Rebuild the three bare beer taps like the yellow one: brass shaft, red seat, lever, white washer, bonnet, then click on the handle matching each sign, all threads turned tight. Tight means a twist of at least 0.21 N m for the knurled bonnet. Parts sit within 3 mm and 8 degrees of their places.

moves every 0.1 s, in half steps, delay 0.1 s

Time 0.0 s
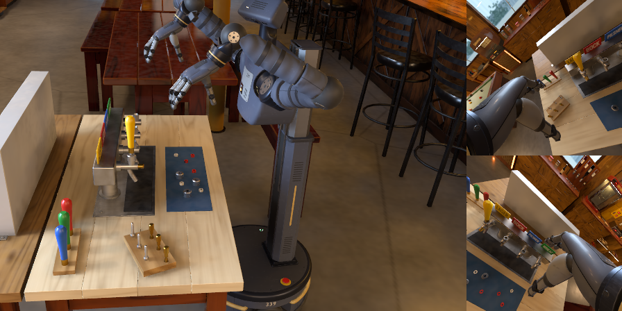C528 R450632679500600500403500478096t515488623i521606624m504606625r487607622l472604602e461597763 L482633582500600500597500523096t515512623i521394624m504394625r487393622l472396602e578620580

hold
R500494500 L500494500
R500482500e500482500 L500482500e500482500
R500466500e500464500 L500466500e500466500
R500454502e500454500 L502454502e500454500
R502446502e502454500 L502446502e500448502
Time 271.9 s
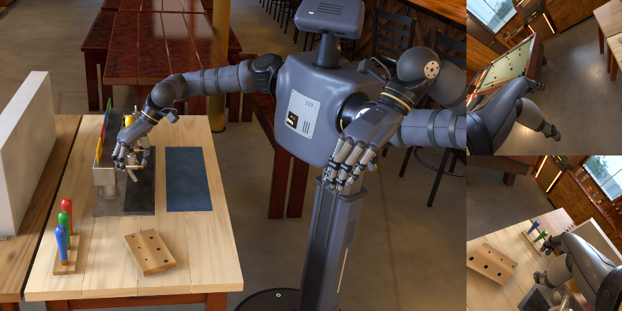C528 R439677563500600500412500452047t515516624i524578625m506577625r490540566l479539559e464649654 L564610448500600500583500556096t515512623i521394624m504394625r487393622l472396602e654598480

R416532492500540502500e494506461
R416530492500540502500
R416532492500538500500
R416534492500538500500
R416532492500540502500
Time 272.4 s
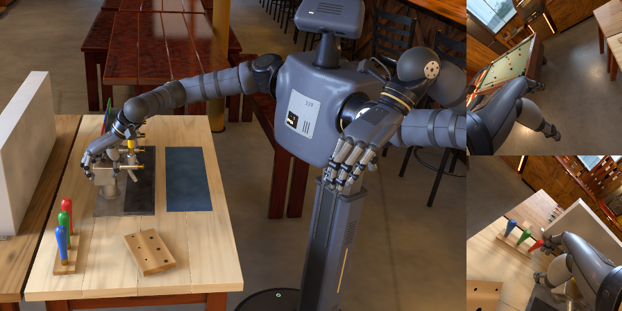C528 R416686561501600500401501485047t515516624i524578625m506577625r490540566l479539559e463651643 L564611448500600500583500556096t515512623i521394624m504394625r487393622l472396602e654598480

R418530492500540502500
R421528491500538502500
R430526492500538502500
R442526493500536502500
R454528496500522502500
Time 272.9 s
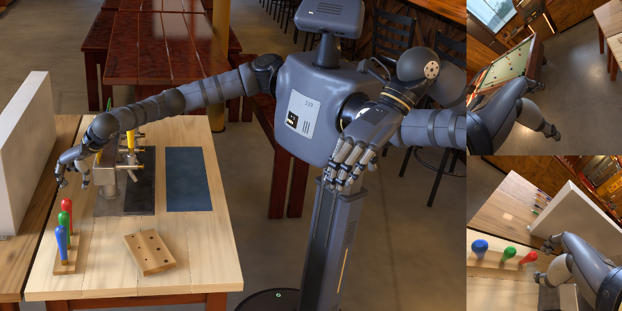C528 R396694559501600500402501521047t515516624i524578625m506577625r490540566l479539559e463652625 L564611448500600500583500556096t515512623i521394624m504394625r487393622l472396602e654598480

R466530497500508502500
R482520498
hold
hold
R500498500
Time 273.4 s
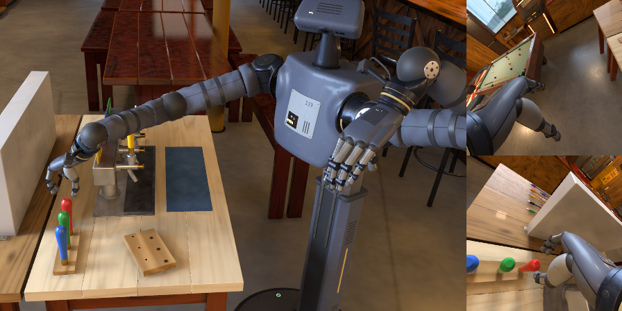C528 R390699558500600500404500527047t515516624i524578625m506577625r490540566l479539559e464651616 L564610448500600500583500556096t515512623i521394624m504394625r487393622l472396602e654598480

hold
hold
hold
R500520504t500502500i500499500m500499499
R499540506t500508500i499496500m500496499r500500498l500500499
R500550504t500503500i500499500m500498500r500501500l501500500
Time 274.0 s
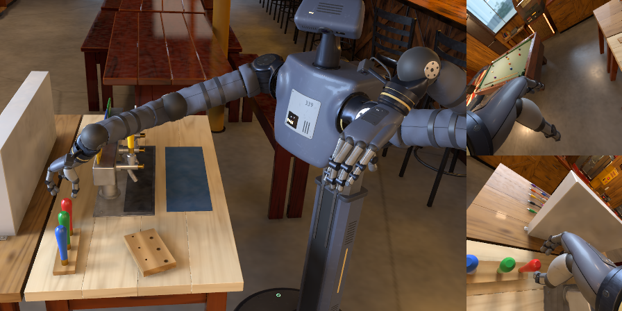C528 R390702559500600500404500527045t515517624i524577625m506577625r490540566l479539559e464652616 L564611448500600500583500556096t515512623i521394624m504394625r487393622l472396602e654598480

R500542502t500509499i500495500m500495500r500501498l500500499e503512494
R500526500t500497500i500501500m500501500r500500501l500500501e500502498
Rm500502500
hold
R502500502
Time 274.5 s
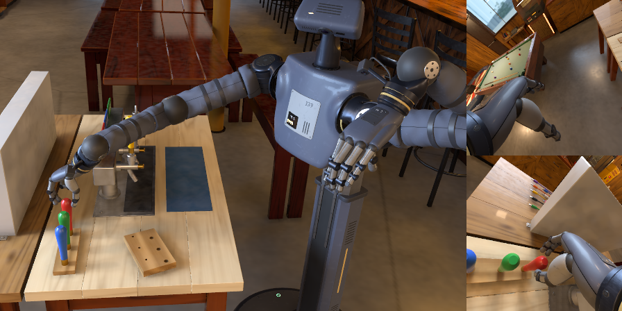C528 R390709559500600500404500527041t515519624i523576625m506575625r490540566l478539560e465654616 L564610448500600500583500556096t515512623i521394624m504394625r487393622l472396602e654598480

hold
hold
hold
Rt500504500i500496500m500496500
hold
Rt500504500i500496500m500496500
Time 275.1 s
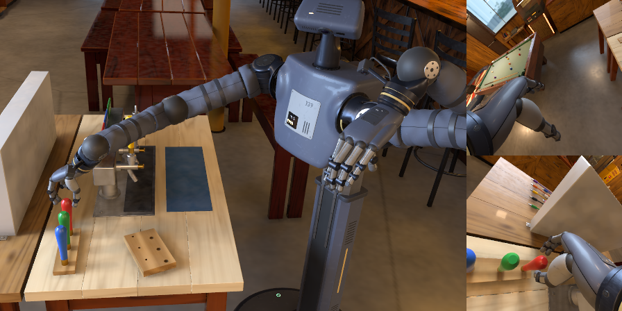C528 R390709559500600500404500527042t515518624i523575625m506575625r490540566l478539560e465654616 L564611448500600500583500556096t515512623i521394624m504394625r487393622l472396602e654598480

Rt500504500i500496500m500496500
Ri500496500m500496500
Rt500503500i500496500m500496500
Rt500503500i500496500m500496500
Rt500503500i500496500m500496500
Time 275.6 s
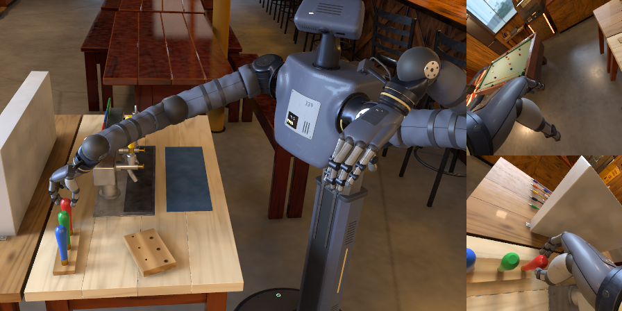C528 R390709559500600500404500527029t515524624i523569625m506569625r490540566l478539560e465654616 L564611448500600500583500556096t515512623i521394624m504394625r487393622l472396602e654598480

Rt500500501i500496500m500496500
Rt500498500i500501500m500499500
Rt500507498i500498499m500499499r500500499l501500499
Rt501516496i499495498m500496498r500500497l501500497
R500496500t502520495i499491498m500493498
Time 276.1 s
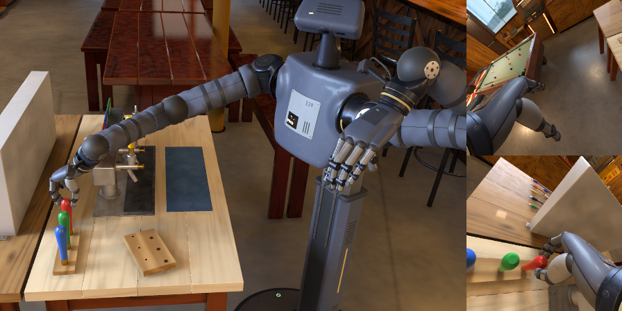C528 R390709559500600500404500527027t515524624i524566625m506566625r490540566l479539560e465654616 L564611448500600500583500556096t515512623i521394624m504394625r487393622l472396602e654598480

R500474500t502517496i499491498m500492498r500500497l501500497
R500452500i499490498m499491497r500500497l501500497
R500438502
R502432504t501517495r500500497l500500498
R503426510500494500500r500500497l500500498
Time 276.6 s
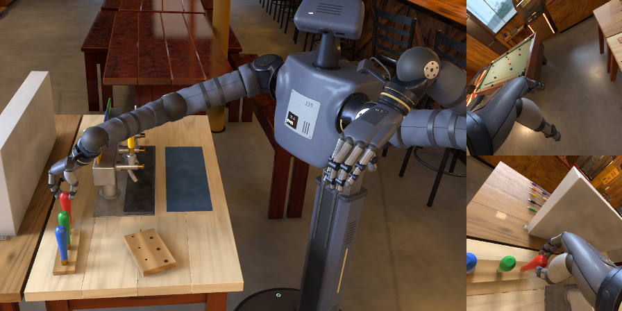C528 R390701559500600500404500527023t516527624i524566625m506565625r491540561l480539555e464652617 L564611448500600500583500556096t515512623i521394624m504394625r487393622l472396602e654598480

R508422517500488500500
R513412529500482500500r499501498l500501498
R516404540500476498500
R518402546500474498500e489464571
R522402548500472500500r500501499l500501499e491460572
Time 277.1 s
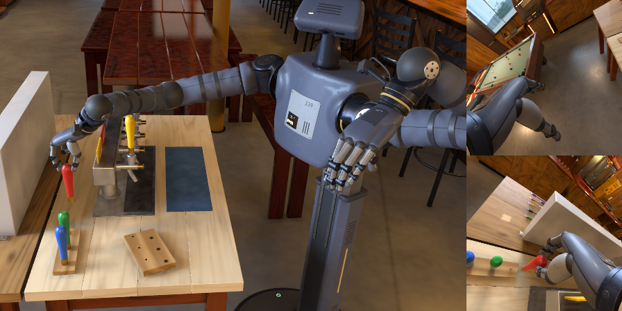C528 R392679565500600500401500515023t516527624i524566626m506565625r490540558l479540552e460646629 L564611448500600500583500556096t515512623i521394624m504394625r487393622l472396602e654598480

R525408553500474500500
R527414561500474498500
R530422569500472498500r500501499l500501499
R531426575500472498500
R535432580500470500500
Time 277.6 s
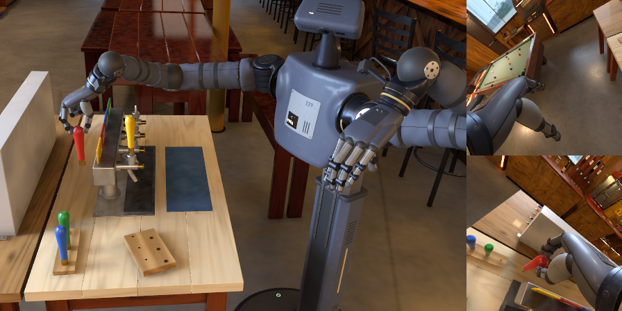C528 R399655580500600500400500490023t516527624i524566626m506565625r490541557l478541551e460637649 L564611448500600500583500556096t515512623i521394624m504394625r487393622l472396602e654598480

R536438584500470500500
R538446586500472498500
R538450588500472498500
R540454590500470498500
R542460592500468498500
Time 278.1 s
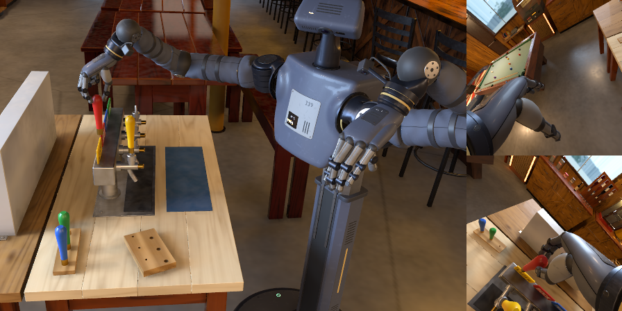C528 R409640602500600500407500464023t516527624i524566626m506565625r490542556l478542551e467632671 L564611448500600500583500556096t515512623i521394624m504394625r487393622l472396602e654598480

R542470594500468498500
R540484594500468500500
R540508592500470500500
R538532586500472498500
R533556575500472498500e596452573
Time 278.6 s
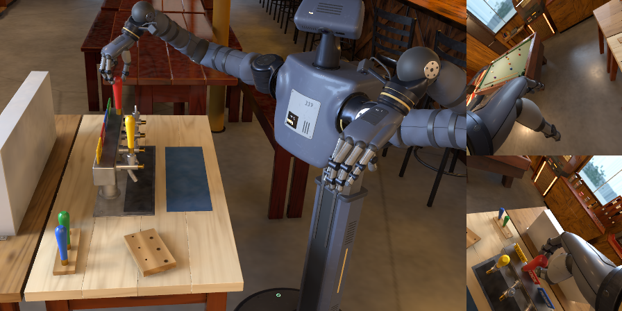C528 R420634627499600500421500439023t516527624i524566626m506565625r490542556l478542551e484626694 L564610448500600500583500556096t515512623i521394624m504394625r487393622l472396602e654598480

R529566561498472500500t500517495i498490497r500501500e582460552
R518560542498482500500e559468532
R510546525e537478517
R505526511
hold
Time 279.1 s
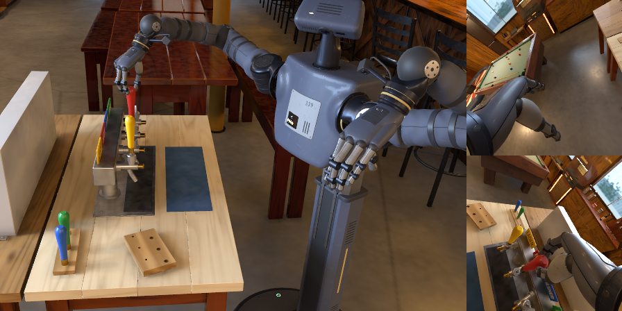C528 R426649641500600500433500425023t515527624i523566625m506565625r490543556l478542551e503616706 L564610449500600500583500556096t515512623i521394624m504394625r487393622l472396602e654598480

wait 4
R500500500
hold
hold
R502502500
R502518502498500500500
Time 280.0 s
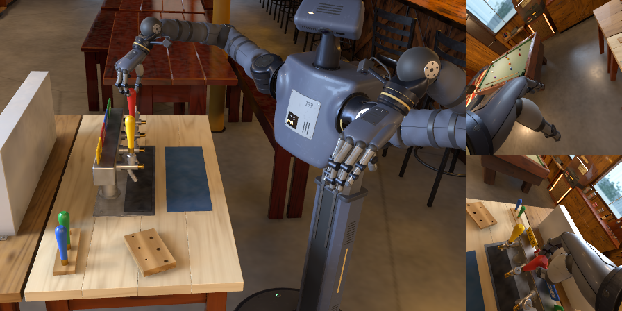C528 R426650641500600500433500426023t515527624i523566625m505565625r490543556l478542551e504616706 L564610448500600500583500556096t515512623i521394624m504394625r487393622l472396602e654598480

R502534502496500502500
R502534502496500502500
R502526500
R500522500
R500520500
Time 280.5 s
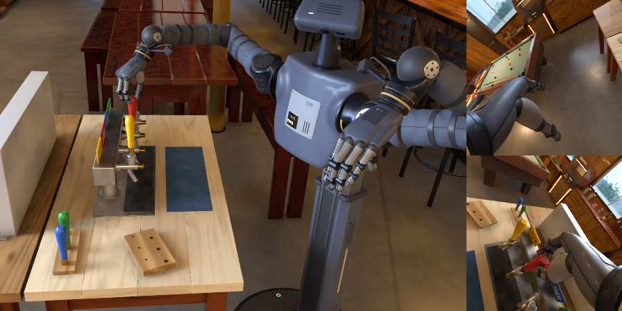C528 R427657642499600497433497426023t515527624i523566625m505565625r490543556l478542551e506615707 L564610448500600500583500556096t515512623i521394624m504394625r487393622l472396602e654598480

hold
R500502500
hold
hold
R500510500t502526491i498485495m500488495
R500520500t503533487i498481493m500484493
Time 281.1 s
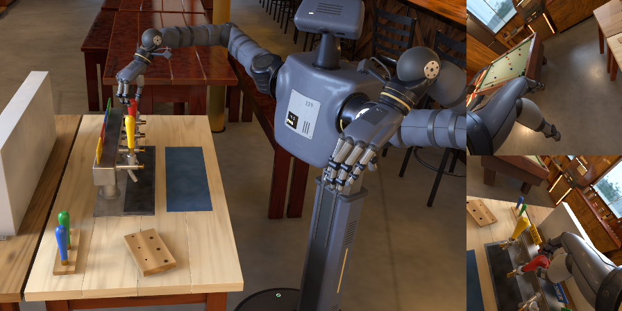C528 R426659642499600498433497426023t515527624i523566625m505565625r490543556l478542551e506614707 L564610448500600500583500556096t515512623i521394624m504394625r487393622l472396602e654598480

R500526500
R500522500t503534486i498480493m500483493
R502520502
R500520502
hold
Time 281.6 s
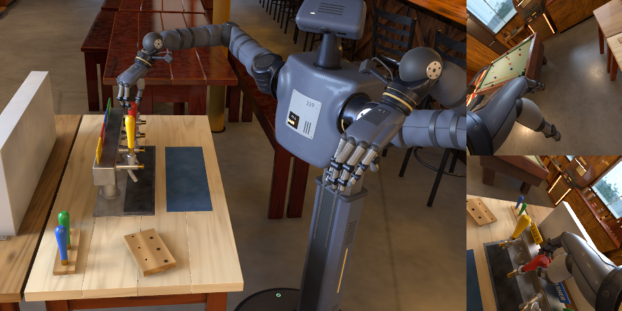C528 R427662642498600497433496426022t515528624i525565625m507565625r490543556l478542551e507614707 L565611448500600500583500556096t515512623i521394624m504394625r487393622l472396602e654598480

hold
R498534502
R498546502
R500548502t505535486i496482494
hold
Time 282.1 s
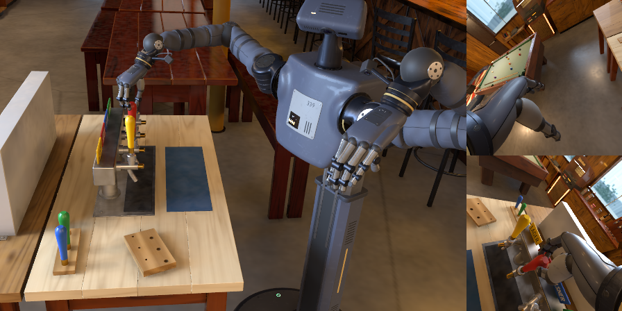C528 R426663642496600497433495426021t514528623i525564625m507565625r490543556l478542551e507614707 L566611448500600500583500556096t515512623i521394624m504394625r487393622l472396602e654598480

hold
R498530502
R498516502
R498504500
R500494500
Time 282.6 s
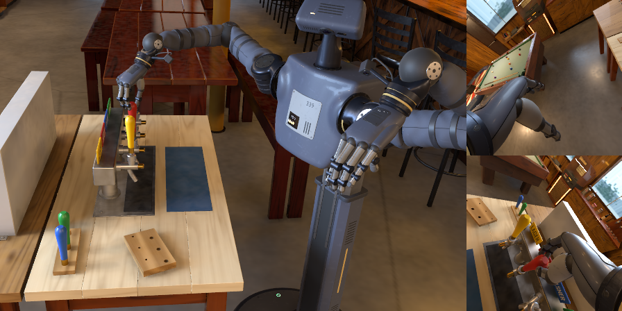C528 R426662642498600497433497426022t514528624i524565625m507565625r490543556l478542551e507614707 L565611448500600500583500556096t515512623i521394624m504394625r487393622l472396602e654598480

R502492498
hold
hold
hold
R502498498
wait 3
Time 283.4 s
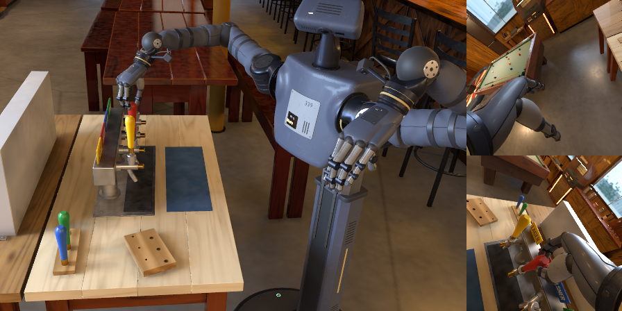C528 R426662642499600498433497426023t514527624i524565626m506565626r490543556l478542551e507614707 L564610448500600500583500556096t515512623i521394624m504394625r487393622l472396602e654598480

Rt502522493i498489497m499489496
Rt500504499i500498499m500498499
Rt500499500i500501500m500501500
Rt500498500i500503500m500503500
Rt500497500i500504500m500503500
Rt501495500i500506500m500506500r500499501l500499501
Rt501490500i500510500m500511500r500498504
Rt501492500m500509500r500499504l501498505
Ri499505500r500499507l501499504
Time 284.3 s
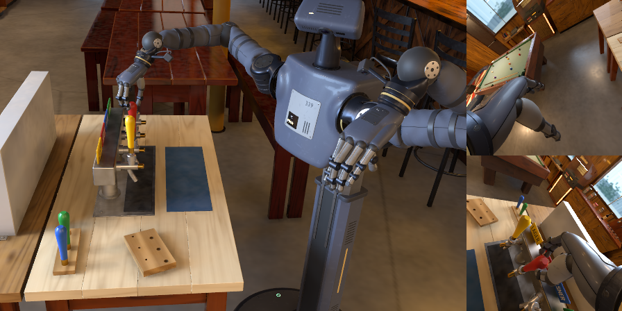C528 R427662642499600497433497426037t515520624i524573626m506573626r490542557l478541551e507614707 L564610448500600500583500556096t515512623i521394624m504394625r487393622l472396602e654598480

Rt500499500l501498504
Rr500499505l501498503
Rl500499503
R500490500l500500502
R498466500
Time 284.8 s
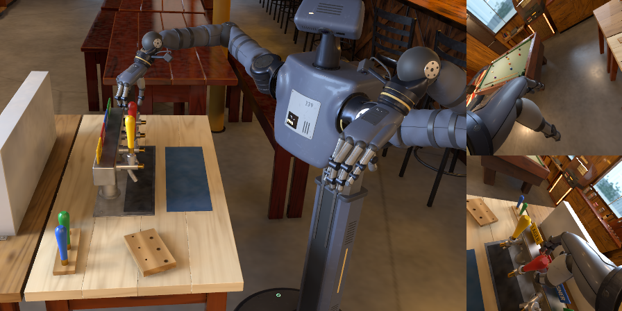C528 R427662642499600498433498426047t515516624i523578626m506578626r490540565l479538558e507614707 L564610448500600500583500556096t515512623i521394624m504394625r487393622l472396602e654598480

R493448485l500501501
R484450452500504500500
R473466419500506500500
R465488400500508498500
R463506396500508498500
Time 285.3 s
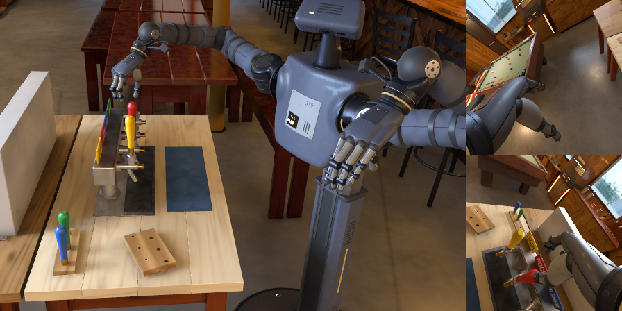C528 R424651633499600497432497427047t515516624i523578626m506578626r490540566l479539559e498619704 L565610449500600500583500556096t515512623i521394624m504394625r487393622l472396602e654598480

R465520396500508500500
R467526399502510502500
R469532399502510502500
R467536401500510500500
R467540401500510500500e447532417
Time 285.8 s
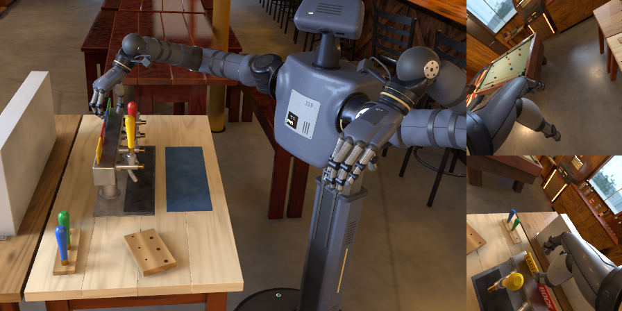C528 R414657606500600498426499433047t515516624i523578626m506578626r490540566l479539559e476634684 L564610448500600500583500556096t515512623i521394624m504394625r487393622l472396602e654598480

R467542403502510500500
R469542403502510502500
R469544405500510502500
R469548405500510502500
R468550407500510502500
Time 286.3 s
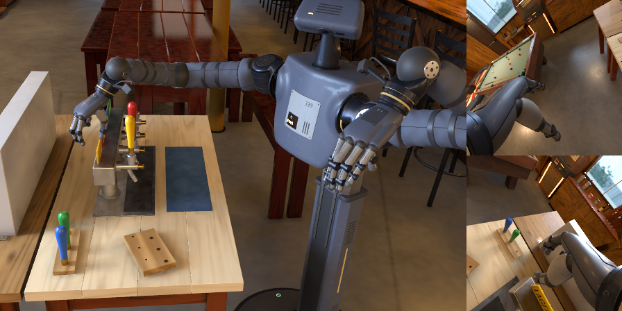C528 R406668579500600499420500440047t515516624i523578626m506578626r490540566l479539559e464642661 L564610448500600500583500556096t515512623i521394624m504394625r487393622l472396602e654598480

R470554409500510500500
R470558413500508500500
R472566415500508502500
R473570421500508502500
R476572432500508500500
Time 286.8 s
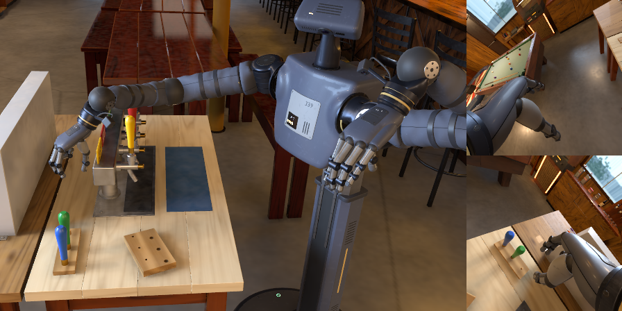C528 R397682555500600500415500447047t515516624i523578626m506578626r490540566l479539559e461648635 L564611448500600500583500556096t515512623i521394624m504394625r487393622l472396602e654598480

R481568444500508500500
R487560463
R492544481
R494522495500500502500
hold
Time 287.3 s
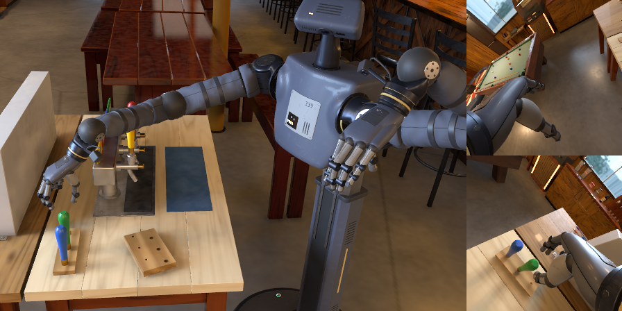C528 R393698542501600500413501451047t515516624i523578626m506578626r490540566l479539559e463652618 L564611448500600500583500556096t515512623i521394624m504394625r487393622l472396602e654598480

hold
hold
hold
hold
hold
R500520502t500502500i500498500m500498500e500502500
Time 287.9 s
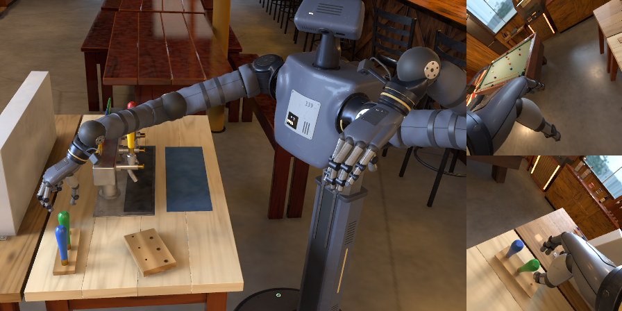C528 R393699542500600500413500451047t515516624i523578626m506578626r490540566l479539559e464652618 L564611448500600500583500556096t515512623i521394624m504394625r487393622l472396602e654598480

R500540502t500508499i500496499m500496499r500500499l500500499e504508498
R500548502t500504499i500498499m500498499r499500500l501500500
R500542500t500499500l500500501
R500526500i500502500m500501500r500500501
Rt500497501
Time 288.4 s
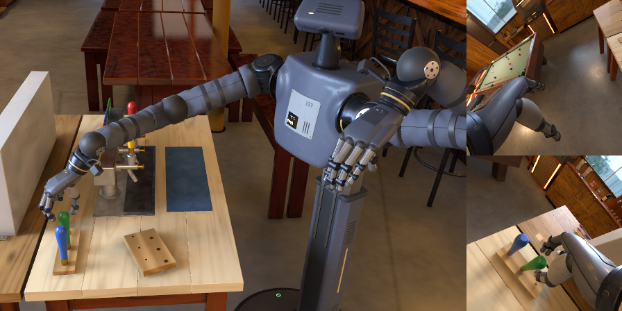C528 R393709542500600500413500451041t515519624i523575625m506576625r490540566l479539559e465654617 L564611448500600500583500556096t515512623i521394624m504394625r487393622l472396602e654598480

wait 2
R500500500
Rt500505500i500497501m500496501
Rt500506500i500496501
Rt500506500i500496500m500495500
Rt500505500i500494500m500494500
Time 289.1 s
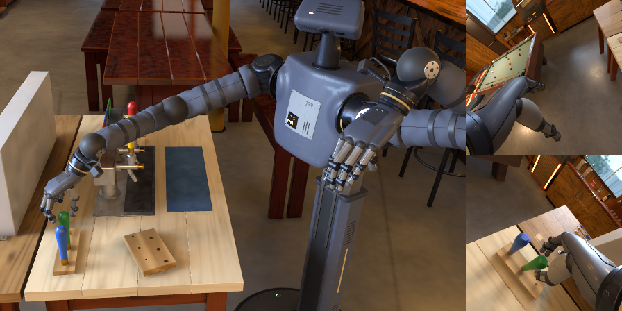C528 R393709542500600500413500451036t515522625i523573626m506573626r490540566l478539560e465655616 L564611448500600500583500556096t515512623i521394624m504394625r487393622l472396602e654598480

Rt500505500i500494500m500494500
Rt500505500i500495500m500494500
Rt500505500i500494500m500494500
Rt500500499i500494500m500499500
Rt500505499i500498500m500497499
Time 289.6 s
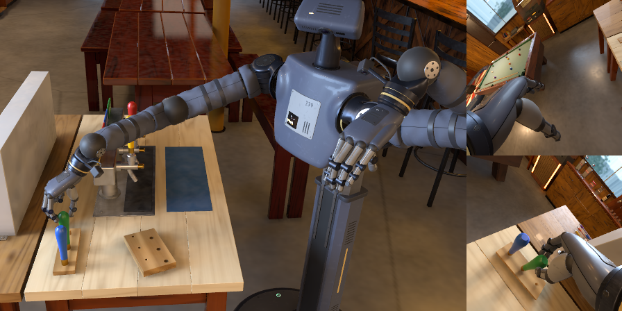C528 R393709542500600500413500451025t515525625i524566626m506566626r490540566l478539560e465655616 L564610448500600500583500556096t515512623i521394624m504394625r487393622l472396602e654598480

Rt501514496i499496498m500495497r500500498l501500498
Rt502517496i499496498m500494497r500500497
Ri499494498l501500497
R500496500i499493498m499493497r500500497l501500497
R500476500r500500497
